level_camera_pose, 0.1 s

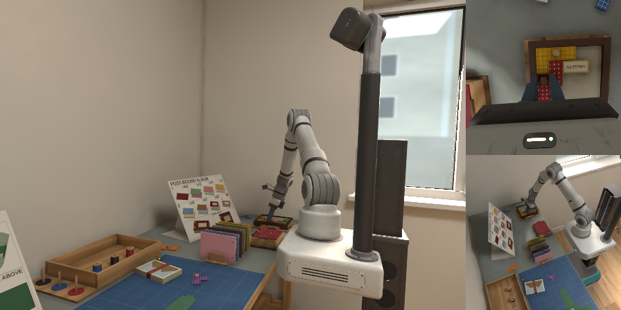R 207 422 1594, -32 94 11, 33 0 94, 22. Camera 1277, 0 6 100, 100 -3 0
R552606648468594511533500594022

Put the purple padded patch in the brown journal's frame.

R552604648468594511533500594022
